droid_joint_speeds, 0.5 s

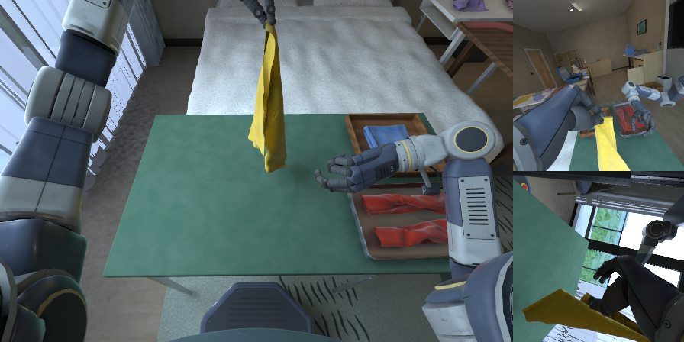R joints 76 38 -64 106 105 -99 -131, 366 -162 1031, 57 62 -53, -74 67 0, 35, tips 15 22 124, 24 72 125, 6 72 125, -10 40 66, -21 39 59. L joints 11 90 -42 44 117 -95 -29, 501 -20 1284, -39 -46 -80, -19 89 -41, 0, tips 11 -44 125, 17 -52 126, 6 -45 63, -10 -43 56, -22 -42 51. Torso joints 609. Base. Head 0 57. Camera 72 -1 1462, 56 0 -83, 0 -100 0

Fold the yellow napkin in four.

[0.00, 0.00, 0.00, 0.00, 0.00, 0.00, 0.00, 0.63, 0.000, 0.000, 0.000, 0.000, 0.000, 0.000, 0.000, 0.000, 0.000, 0.000, 0.000, 0.000, 0.000, 0.000, 0.000, 0.00, -0.01, 0.00, 0.01, 0.00, 0.00, 0.00, 1.00, 0.000, 0.000, 0.000, 0.000, 0.000, 0.000, 0.000, 0.000, 0.000, 0.000, 0.000, 0.000, 0.000, 0.000, 0.000, 0.000, 0.000, 0.000, 0.000, 0.00, 0.00]
